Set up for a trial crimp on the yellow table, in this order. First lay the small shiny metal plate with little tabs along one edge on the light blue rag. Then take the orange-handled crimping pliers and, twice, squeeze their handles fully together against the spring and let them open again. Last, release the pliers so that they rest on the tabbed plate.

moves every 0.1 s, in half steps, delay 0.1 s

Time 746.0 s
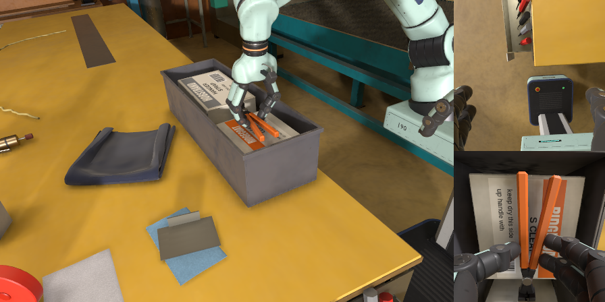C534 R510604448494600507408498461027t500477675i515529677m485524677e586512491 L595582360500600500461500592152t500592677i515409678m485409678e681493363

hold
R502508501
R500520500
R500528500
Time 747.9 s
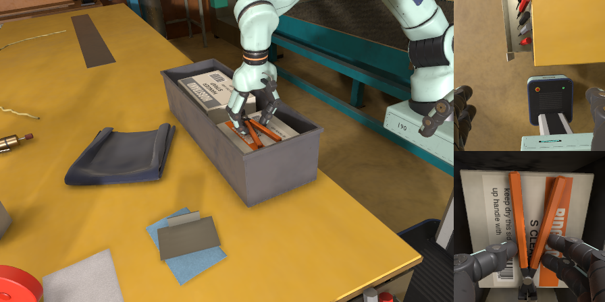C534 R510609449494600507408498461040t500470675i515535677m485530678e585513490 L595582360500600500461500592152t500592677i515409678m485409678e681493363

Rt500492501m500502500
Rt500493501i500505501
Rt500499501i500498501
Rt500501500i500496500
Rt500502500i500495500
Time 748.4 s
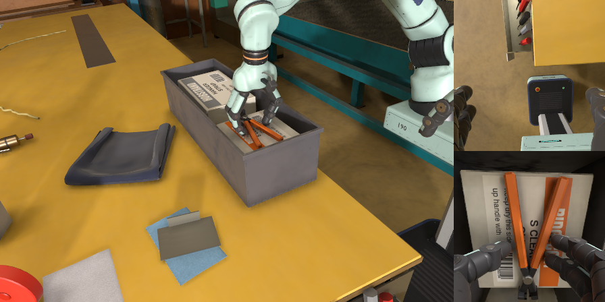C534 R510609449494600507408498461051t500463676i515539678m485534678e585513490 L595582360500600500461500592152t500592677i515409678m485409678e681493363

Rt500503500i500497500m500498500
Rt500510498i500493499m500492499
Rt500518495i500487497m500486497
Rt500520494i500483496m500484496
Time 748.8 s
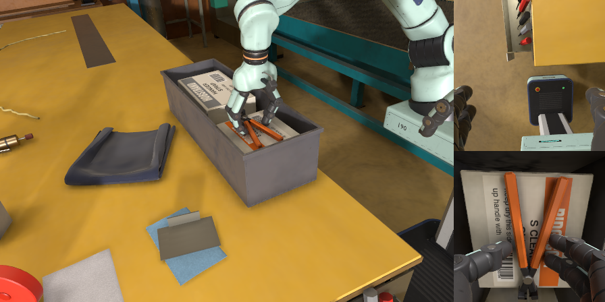C534 R510609449494600507408497461041t500469676i515535678m485530677e585513490 L595582360500600500461500592152t500592677i515409678m485409678e681493363

R502500501t500517495i500484496m500486496
R502482501t500513496i500487497m500487496
R501460498500498500500t500514496i500487497m500487496
R496438491499496502500m500487497
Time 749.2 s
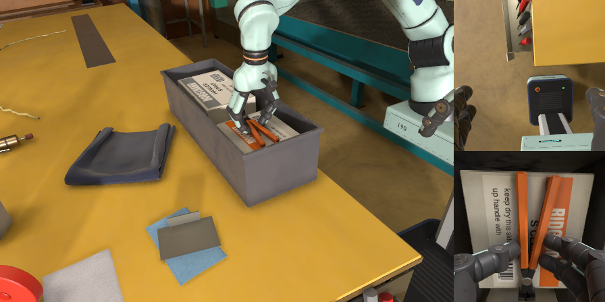C534 R510608449494600507408498461027t500476674i515528676m485524676e585512491 L595582360500600500461500592152t500592677i515409678m485409678e681493363

R491430479499492502500t500515495
R478448451499482504500t500516495i500487497m500486497
R466472423500472506500
R463488406500466508500
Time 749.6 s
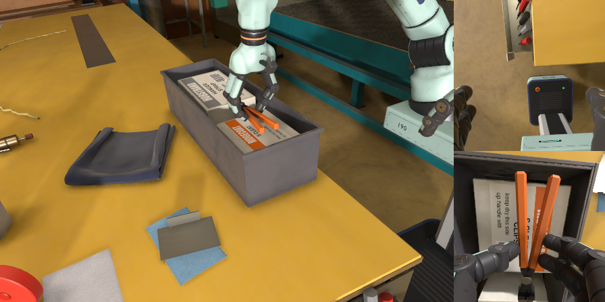C534 R508596444492600506411496455027t500475675i515527677m485523677e586512488 L595582360500600500461500592152t500592677i515409678m485409678e681493363

R461492405499464510500
R461494405499464512500
R458496406499464512500
R459502411497464510500
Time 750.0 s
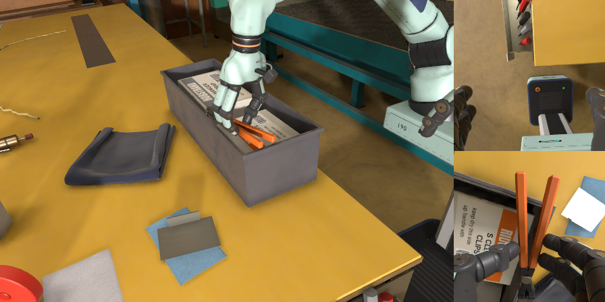C534 R498595421484599503428490431027t500475675i515527677m485523678e579524471 L595582360500600500461500592152t500592677i515409678m485409678e681493363

R460510415497462510500
R458522425497462512500
R457534435497464512500
R458550446497464512500t500517494i500486496m500486495
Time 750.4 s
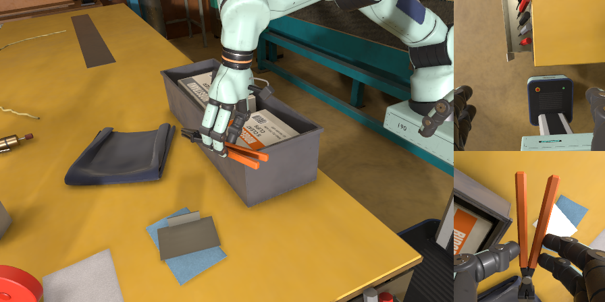C534 R490599403478597496451485414027t500475675i515527677m485523678e574538459 L595582360500600500461500592152t500592677i515409678m485409678e681493363

R458562454497464512500
R458572464497464512500
R459580469497464510500
R458586472499464510500
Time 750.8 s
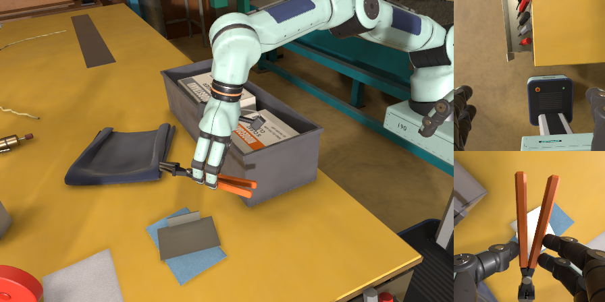C534 R481613394473596489476482405027t500475675i515527678m485523678e569552455 L595582360500600500461500592152t500592677i515409678m485409678e681493363

R459586475497466510500
R466578481497472510500
R474564487498482508500
R486546492498490506500
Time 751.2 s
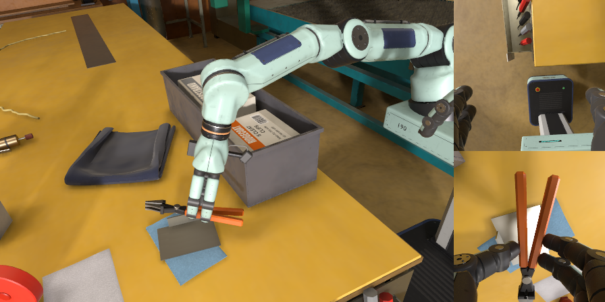C534 R473631388471594482499481402027t500475675i515527678m485523678e566567452 L595582360500600500461500592152t500592677i515409678m485409678e681493363

R491534496
R497526497
R496522499
R498510499
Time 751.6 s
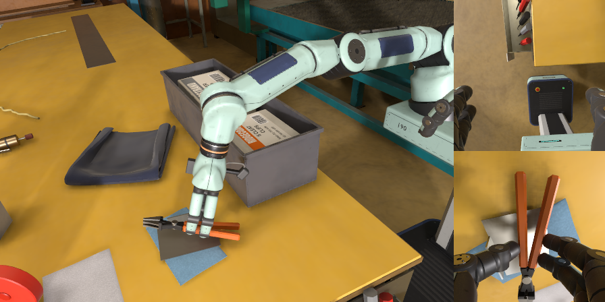C534 R472639387470593481503480402027t500475675i515527678m485523678e565572452 L595582360500600500461500592152t500592677i515409678m485409678e681493363

hold
hold
hold
R500508500t500513495i500490497m500489496
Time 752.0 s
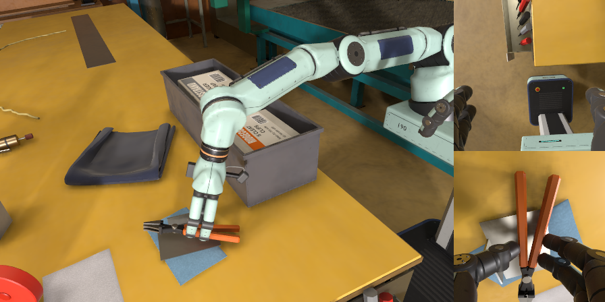C534 R472640387470593480502480402027t500475675i515527678m485523678e565572452 L595582360500600500461500592152t500592677i515409678m485409678e681493363

R500514500t500504499i500497499m500496499
R500516500t500499500i500501500m500501500
R500510500
R502514501t500496501i500503501m500505501
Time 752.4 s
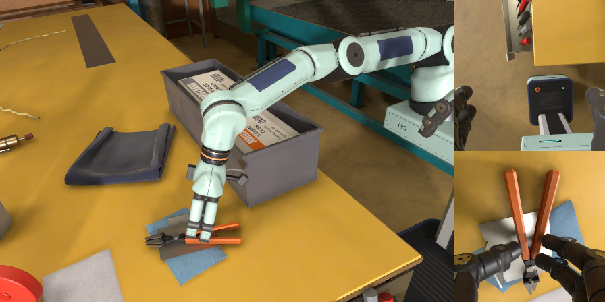C534 R471641387470593480502480402022t500478675i515526677m485519677e565573452 L595582360500600500461500592152t500592677i515409678m485409678e681493363

R502512501501500498500i500503501m500503501
Rt500496500i500505501m500504500
Rt500491500i500510501m500509500
Rt500489500i500513501m500510500
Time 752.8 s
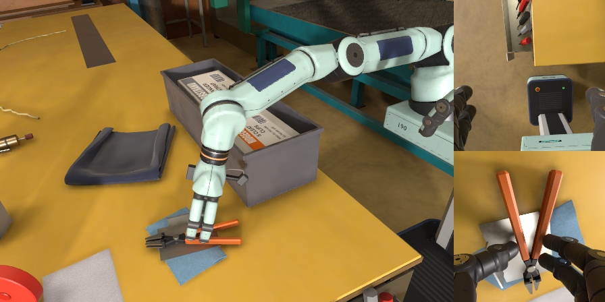C534 R471642387470593480502480402030t500473676i515527677m485525678e565573452 L595582360500600500461500592152t500592677i515409678m485409678e681493363

Rt500490501i500511501
Ri500503500
R499502502t500494501i500497500
R501488502t500495501i500495500
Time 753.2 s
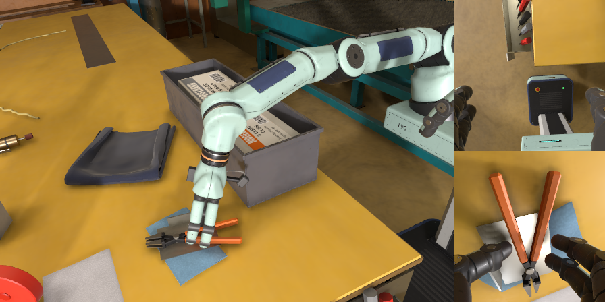C534 R472642387470593480502480402050t500464676i515540678m485534678e565573451 L595582360500600500461500592152t500592677i515409678m485409678e681493363

R505470503t500496501i500496500
R509446504t500500501
R513432507t500503500
R516416510t500504500
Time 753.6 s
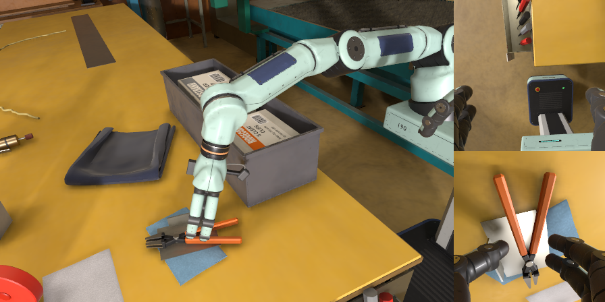C534 R472636388470593480502480402052t500460677i515535678m485534678e565568453 L595582360500600500461500592152t500592677i515409678m485409678e681493363

R519406513
R521400514
R521406514
R516428510
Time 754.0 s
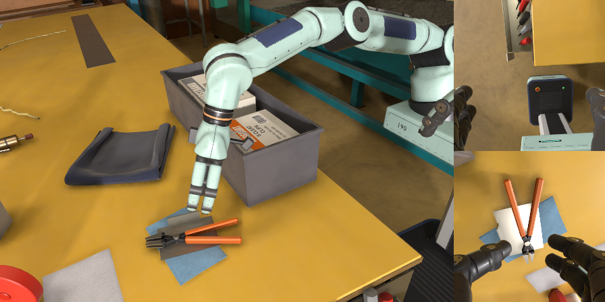C534 R477615391470593480502480402049t500463677i515535678m485534678e569549458 L595582360500600500461500592152t500592677i515409678m485409678e681493363

R513452507
R505476503
R502492501
hold
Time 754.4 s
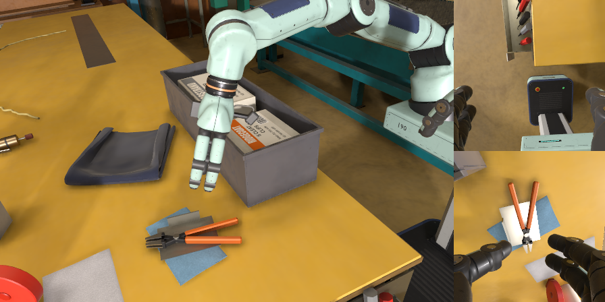C534 R479606392470593480502480402049t500464677i515535678m485534678e570546459 L595582360500600500461500592152t500592677i515409678m485409678e681493363

hold
hold
hold
hold
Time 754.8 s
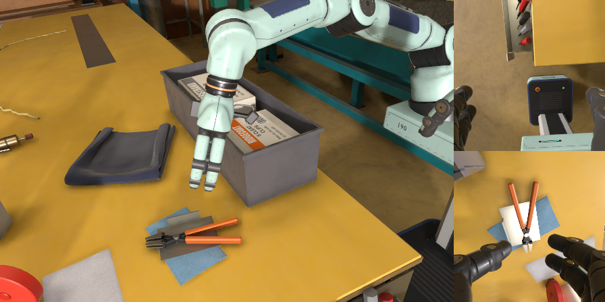C534 R479606392470593480502480402049t500464677i515535678m485534678e570546459 L595582360500600500461500592152t500592677i515409678m485409678e681493363

hold
hold
hold
hold
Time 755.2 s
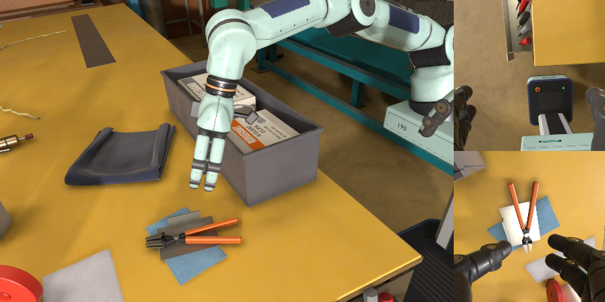C534 R479606392470593480502480402049t500464677i515535678m485534678e570546459 L595582360500600500461500592152t500592677i515409678m485409678e681493363

done
